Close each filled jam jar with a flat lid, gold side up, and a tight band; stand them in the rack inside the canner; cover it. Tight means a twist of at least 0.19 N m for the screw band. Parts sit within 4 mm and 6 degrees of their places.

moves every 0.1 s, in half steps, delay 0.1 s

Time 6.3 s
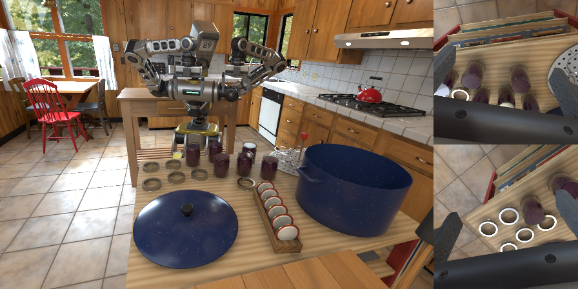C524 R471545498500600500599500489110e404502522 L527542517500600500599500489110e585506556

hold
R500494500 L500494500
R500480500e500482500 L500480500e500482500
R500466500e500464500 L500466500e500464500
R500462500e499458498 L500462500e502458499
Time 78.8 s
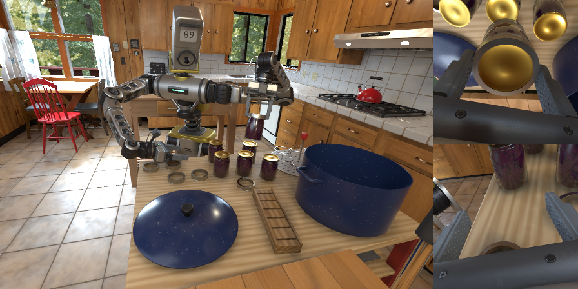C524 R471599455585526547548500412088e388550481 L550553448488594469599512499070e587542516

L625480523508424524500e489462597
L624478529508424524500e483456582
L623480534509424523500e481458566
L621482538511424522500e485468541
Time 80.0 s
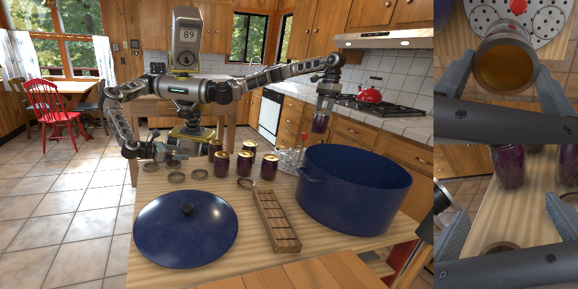C524 R471599455585526547548500413088e388550481 L625558478499600495487504599070e580520534

L527592520510482497500
L514562512506488498500
L506528508
L501508502
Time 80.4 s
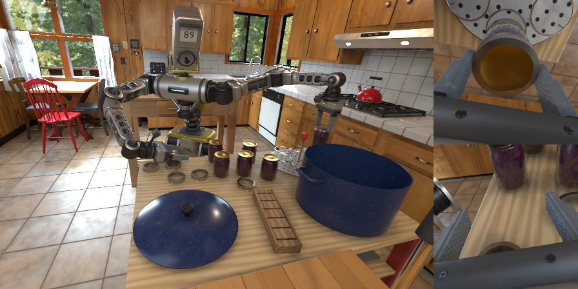C524 R471599455585526547548500413088e388550481 L629573481500600500477500597070e581524535

hold
hold
L497498500
L497512500
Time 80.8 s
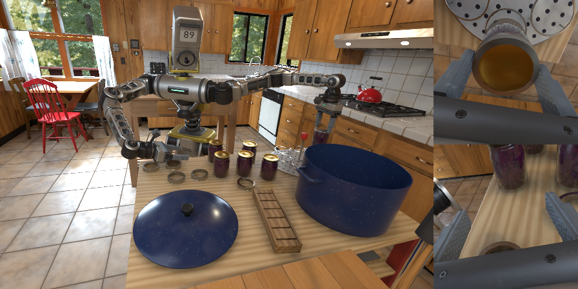C524 R471599455585526547548500413088e388550481 L629574481500600501478500597070e581524535

L497528500
L497548500
L497560500
L500556500
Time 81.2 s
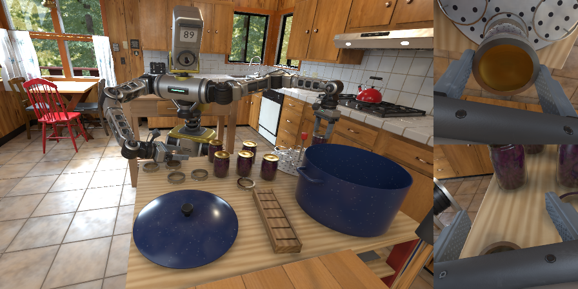C524 R471599455585526547548500413088e388550481 L629584481500600500478500597070e582527536

L500546500
L498530501
L497518500
hold
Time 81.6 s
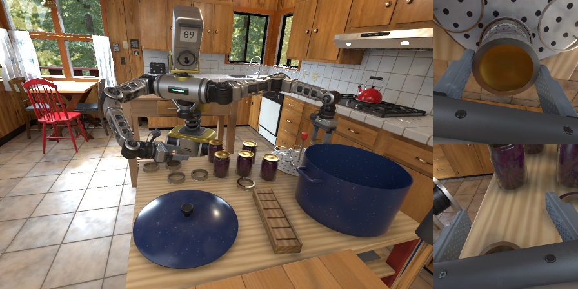C524 R471599455585526547548500413088e388550481 L629592481500600501478500597070e582530536

L500500500
hold
hold
L500502500500500500515
hold
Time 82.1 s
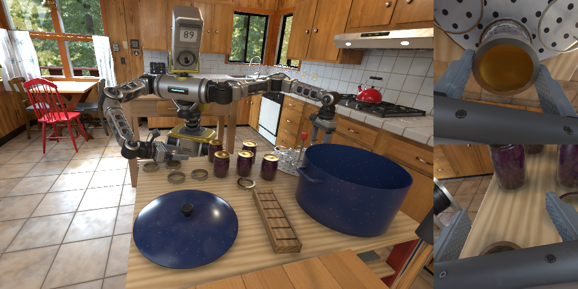C524 R471599455585526547548500413088e388550481 L629592481500600501478499597085e583530536

hold
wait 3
R500482500 L500490500e501506502
R500462500 L500480500e500502503
R500434500 L500466500
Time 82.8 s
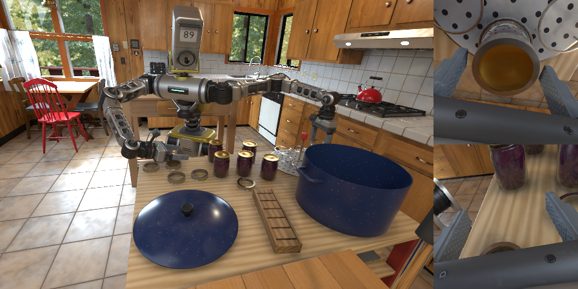C524 R471596455584526547548500413088e387547481 L629591481500600500478500597085e583530536

R500416500 L500458500
R500426500 L500464500
R500452500e497466502 L501476502
R500476500 L500488500
